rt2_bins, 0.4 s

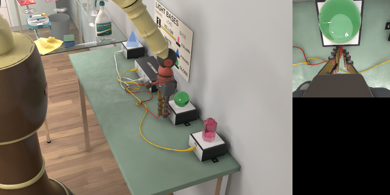R 697 11 43, 0 0 -100, 31 -95 0, 11. Base. Camera 505 -1249 1026, 7 81 -58, 100 -8 1

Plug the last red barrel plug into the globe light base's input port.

0 132 129 127 128 128 128 255 128 128 128
